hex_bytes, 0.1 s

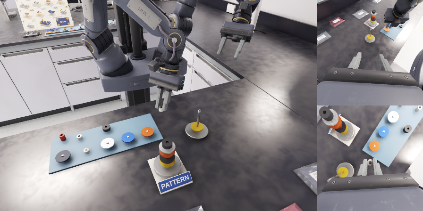R -2 422 522, -20 93 -31, -85 -1 53, 16. L 253 309 687, -41 67 -62, -83 0 55, 53. Base. Camera 528, -2 63 78, 100 3 0

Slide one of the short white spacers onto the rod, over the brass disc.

7E3709757800800800EB080080080080080080084B800800800
